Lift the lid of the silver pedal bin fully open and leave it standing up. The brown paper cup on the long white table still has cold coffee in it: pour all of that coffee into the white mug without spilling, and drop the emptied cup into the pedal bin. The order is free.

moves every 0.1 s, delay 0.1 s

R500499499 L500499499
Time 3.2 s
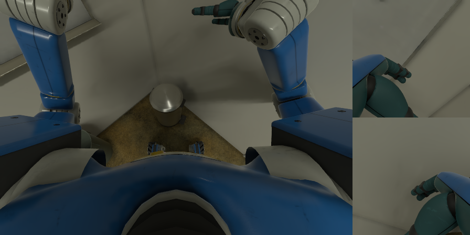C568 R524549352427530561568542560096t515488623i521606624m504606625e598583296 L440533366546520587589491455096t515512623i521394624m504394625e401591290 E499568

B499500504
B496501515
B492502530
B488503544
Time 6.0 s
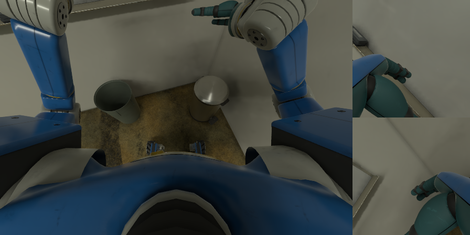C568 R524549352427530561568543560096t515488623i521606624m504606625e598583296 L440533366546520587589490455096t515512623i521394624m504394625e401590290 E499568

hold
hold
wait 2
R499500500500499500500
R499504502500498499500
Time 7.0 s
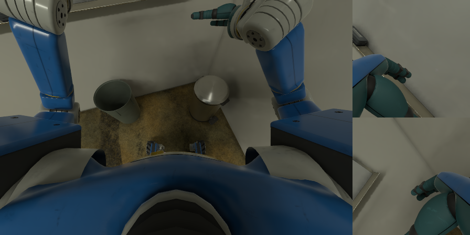C568 R523554354424533556565539566096t515488623i521606624m504606625e599589291 L440533366546520587589490455096t515512623i521394624m504394625e401591290 E499568

R503531511506487491500e505525469
R506537511507486490500e505527463
R509543510509486488500e505528457
R513549508511487487500e504528451
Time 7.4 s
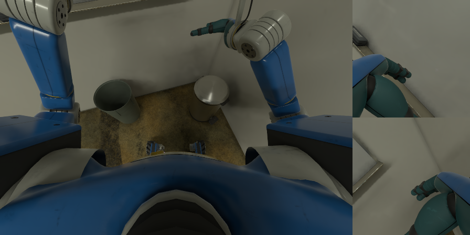C568 R524568359419539544556525579096t515488623i521606624m504606625e600598278 L440533366546520587589490455096t515512623i521394624m504394625e401590290 E499568

R518553505514488485500e503526446
R524558501515489483500e502524442
R529562496517491481500e500520438
R533564490518493479500e499515436
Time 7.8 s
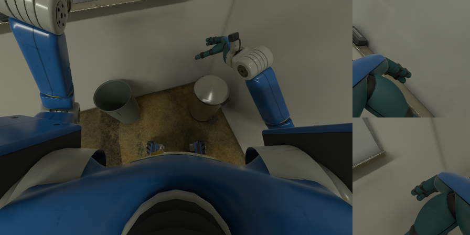C568 R533593360423550540543495590096t515488623i521606624m504606625e601607256 L440533366546520587589490455096t515512623i521394624m504394625e401590290 E499568

R537565484518495477500e497510435
R539564477517496475500e495506436
R541562471517498473500e493501436
R542559465516499472500e493496439
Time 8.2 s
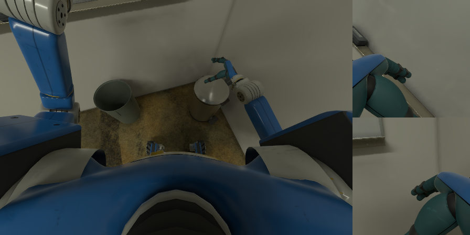C568 R549619352440564549531462587096t515488623i521606624m504606625e600610230 L440533367546520587589491455096t515512623i521394624m504394625e401590290 E499568

R541553460515500472500e492492443
R539548457513500473500e492490447
R537542456511501473500
R533535457509501475500
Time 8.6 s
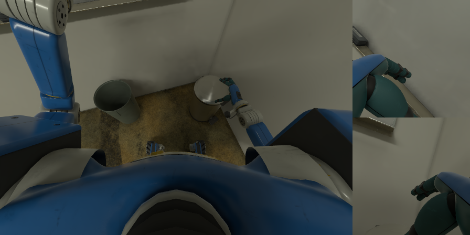C568 R564637339462571560514441579096t515488623i521606624m504606625e597606209 L440533367546520587589491455096t515512623i521394624m504394625e401591290 E499568

R529529459508501477500
R523522464506501481500e493488471
R519516470504501485500e494489477
R514510477503501489500e496491483
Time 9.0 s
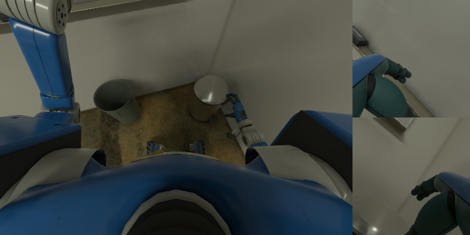C568 R575648324484572567497432573096t515488623i521606624m504606625e594601197 L440533367546520587589491455096t515512623i521394624m504394625e401590290 E499568

R509506485502501493500e497495490
hold
hold
hold
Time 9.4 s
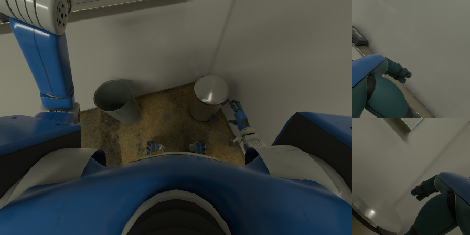C568 R579651319491572569491431572096t515488623i521606624m504606625e593600194 L440533367546520587589491455096t515512623i521394624m504394625e401591290 E499568

hold
hold
R499497499
hold
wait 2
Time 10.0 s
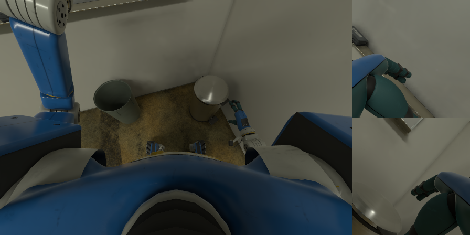C568 R578651319491572569492431572096t515488623i521606624m504606625e593600194 L440533367546520587589491455096t515512623i521394624m504394625e401591290 E499568

R502503507505500500500
R505509514509500501500
R507515522514500501500
R509518527517500502500
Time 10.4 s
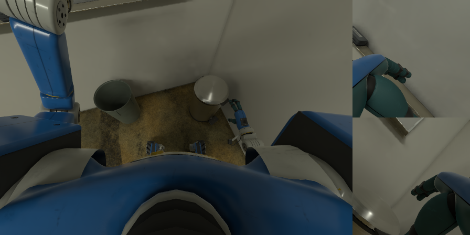C568 R580654324491564576492424564096t515488623i521606624m504606625e593604200 L440533367546520587589490455096t515512623i521394624m504394625e401591290 E499568

R509520530520500502500
R509521531519500502500
R507519530517500502500
R506515528514501502500
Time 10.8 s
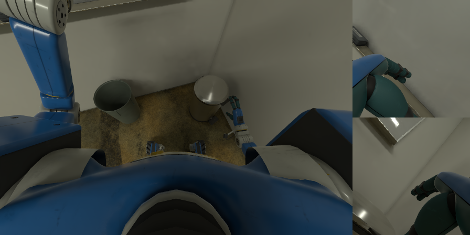C568 R584661336489543590494410542096t515488623i521606624m504606625e590613219 L440533367546520587589490455096t515512623i521394624m504394625e401590290 E499568

R503509526510501501500
R500504524
R498499522501500500500
R498496518
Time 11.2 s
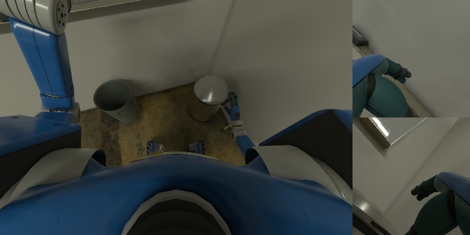C568 R584663347489534593495406534096t515488623i521606624m504606625e587617233 L440533367546520587589491455096t515512623i521394624m504394625e401590290 E499568

R499490513
R499484508
R499474506498500500500
R497465506497500500500
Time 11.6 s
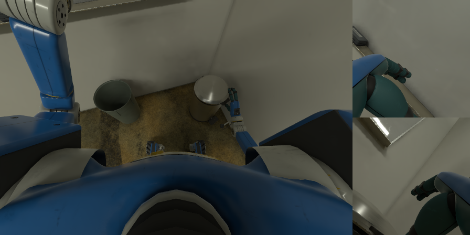C568 R584658350489535593495406535096t515485622i521606624m504606625e588616232 L440533367546520587589491455096t515512623i521394624m504394625e401590290 E499568

R495457507497500500500t500503501
R493453509497500499500t501504501
R491451512497500499500
R489451514498500500500t502504502
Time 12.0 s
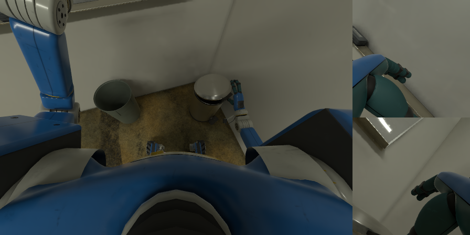C568 R581639354490541591494409540096t515487622i521606624m504606625e591614225 L440533367546520587589491455096t515512623i521394624m504394625e401590290 E499568

R488453516498500500500
R486453519498500500500
R484455521t501503501
R482457523499500500500
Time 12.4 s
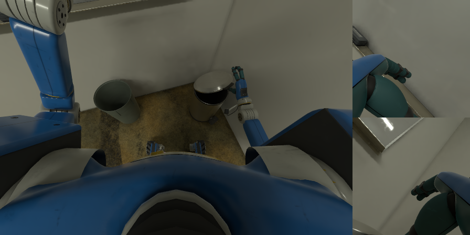C568 R576624361489543590494410543096t516488623i521606624m504606625e591615227 L440533367546520587589491455096t515512623i521394624m504394625e401590290 E499568

R481461525
R479462527
R477466528501500500500
R476468530502500500500
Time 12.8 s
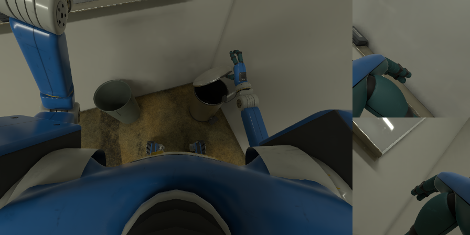C568 R568610371489544589494410543096t516489623i521606624m504606625e585618237 L440533367546520587589491455096t515512623i521394624m504394625e401590290 E499568

R474471532502500500500
R473474533502500500500
R472477534503500500500t500501500
R472481534503500501500
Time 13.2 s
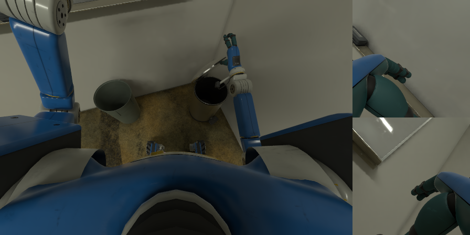C568 R558600384489541591494409541096t516489623i521606624m504606625e576620252 L440533367546520587589490455096t515512623i521394624m504394625e401590290 E499568

R473485532504500501500
R475489529t500501500
R479493525503500500500
R482495521503500500500
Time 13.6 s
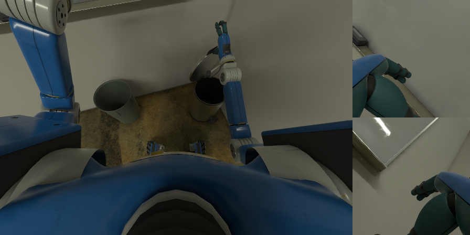C568 R548596397489537592495407537096t515489623i521606624m504606625e567619264 L440533366546520587589490455096t515512623i521394624m504394625e401590290 E499568

R485497518
R487497516502500501500t500499500
R491498512
R494499507
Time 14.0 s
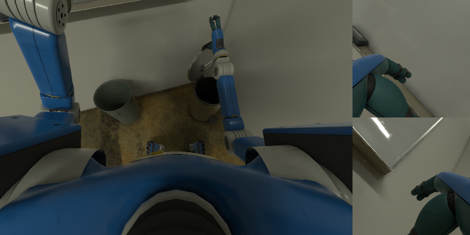C568 R543595404489535593496406534096t515488623i521606624m504606625e562617271 L440533366546520587589490455096t515512623i521394624m504394625e401590290 E499568

R498499503
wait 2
R500498499
hold
R501497494
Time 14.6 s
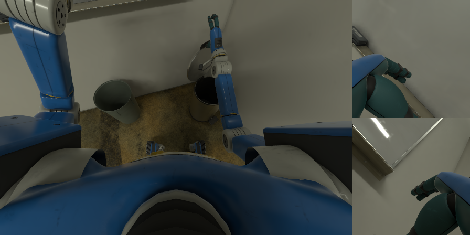C568 R542595404489535593496406534096t515488623i521606624m504606625e562617272 L440533366546520587589490455096t515512623i521394624m504394625e401590290 E499568

R503494485
R504491473
R505488463499500500500
R506486460497500499500
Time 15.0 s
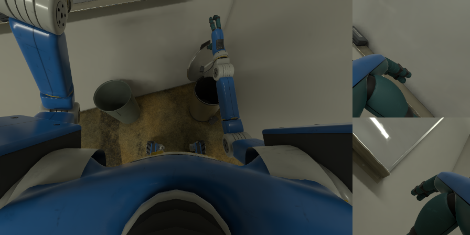C568 R544593395489535593496406535096t515488623i521606624m504606625e562620264 L440533366546520587589490455096t515512623i521394624m504394625e401590290 E499568

R508484462493499498500
R509483469488498498500
R510484473484497498500
R511484475482497497500e525496501
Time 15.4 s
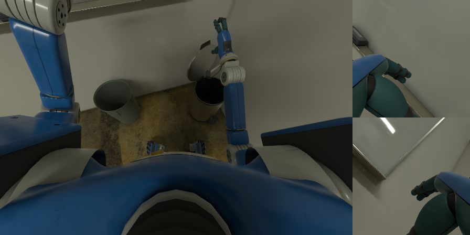C568 R547587381488551585492414550096t515488623i521606624m504606625e567621256 L440533366546520587589490455096t515512623i521394624m504394625e401590290 E499568

R512484476482497497500e531493506
R512483475482497497500e532490510
R512484473481497497500e530488513
R511485472482498497500e527488515
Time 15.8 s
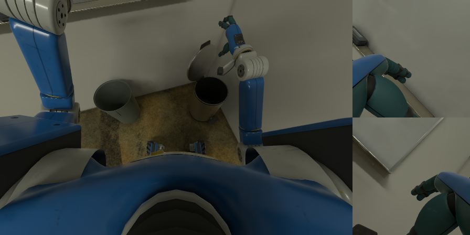C568 R551583372487569572487427567096t515488623i521606624m504606625e578618259 L440533366546520587589490455096t515512623i521394624m504394625e401591290 E499568

R510485472483498497500e524488515
R508488476487498498500
R505490483491498498500
R503495490
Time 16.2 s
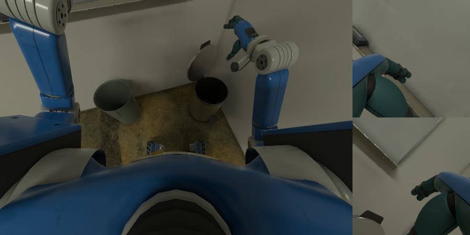C568 R554578362488581557483442579096t515488623i521606624m504606625e586614263 L440533367546520587589491455096t515512623i521394624m504394625e401591290 E499568

hold
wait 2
E502499
E514493
E537480
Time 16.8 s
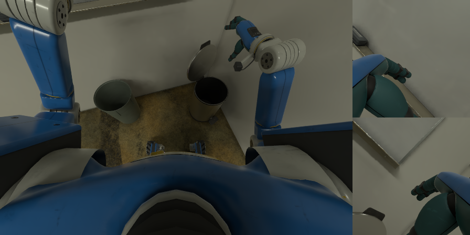C567 R556578361489582557483442580096t515488623i521606624m504606625e587614262 L442533367547520586588490454096t515512623i521394624m504394625e402591291 E500567

E568464
E600447
E627433
E647423
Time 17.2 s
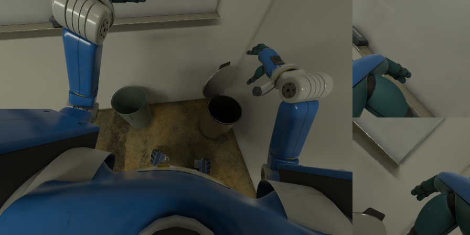C559 R590581336506582558507442581096t515488623i521606624m504606625e591616233 L482536375570520569571490431096t515512623i521394624m504394625e422593313 E517559

E659416
E662414
E656418
E641426
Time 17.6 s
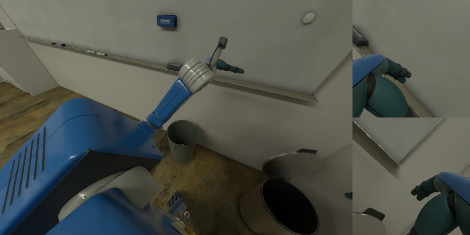C538 R635589253540581542555442560096t515488623i521606624m504606625e573624171 L574543350597520512514490401096t515512623i521394624m504394625e489601338 E555538

E617438
E588454
E553472
hold
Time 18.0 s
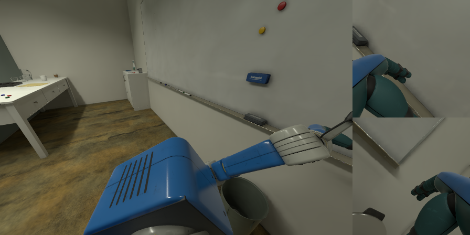C523 R632596181555581517578442525096t515488623i521606624m504606625e537631140 L625550296591520463464490407096t515512623i521394624m504394625e545608327 E584523

hold
hold
hold
hold
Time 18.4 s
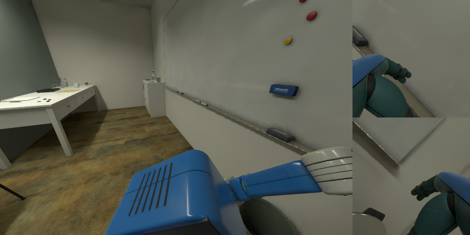C522 R630596177556581515578442523096t515488623i521606624m504606625e534631139 L628551292589520460461490409096t515512623i521394624m504394625e549608325 E586522

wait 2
R499496500 L499496499
R499491500e501493500 L499492499e501493499
R499485499e501486500 L499486500e500487499
R499480499e499480500 L499480500e499482500
R499476500e501478500 L499475500e501477500
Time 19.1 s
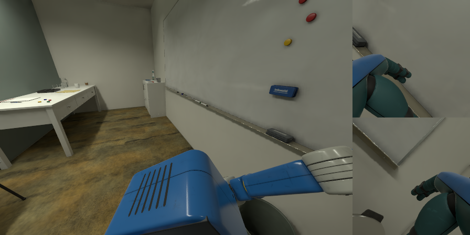C522 R630596177556582515578442523096t515488623i521606624m504606625e535630138 L628550291589520460461490408096t515512623i521394624m504394625e549607325 E586522

R499471500e505475500 L499471500e504474499
R499471500e505475500 L499471500e504474499
R499473500e503476500 L499473500e502476500
R499476500e501477500 L499476499e500477500
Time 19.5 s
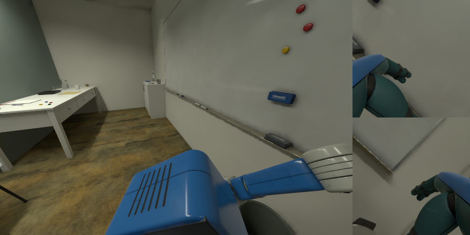C522 R630594177556582515578442523096t515488623i521606624m504606625e536630138 L628549292589520460461490409096t515512623i521394624m504394625e550606325 E586522

R499476500e501477500 L499476500e500477500
R499477500e500478500 L499477500e499478500
R499478500e499478501 L499478500e499479500
R499477500e500478501 L499477500e499478500
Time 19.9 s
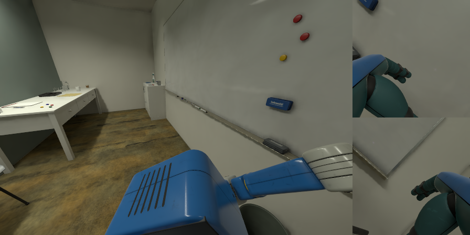C522 R630594177556582515578442523096t515488623i521606624m504606625e536630138 L628549292589520460461490409096t515512623i521394624m504394625e550606325 E586522

R499477500e500478501 L499477500e500478499
R500476499e501477500 L499475500e501477499
R499477499e500477500 L499477499e500478499
R499477500e500477500 L499476499e500478500
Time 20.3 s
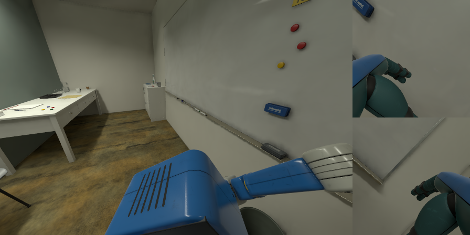C522 R630594177556582515578442523096t515488623i521606624m504606625e536630138 L628549292589520460461490409096t515512623i521394624m504394625e550606325 E586522

R499476500e501477500 L499476500e500478500
R499476500e501477500 L499476500e500478500
R499477500e500477500 L499477500e499478500
R499477500e500477501 L499477500e499478500
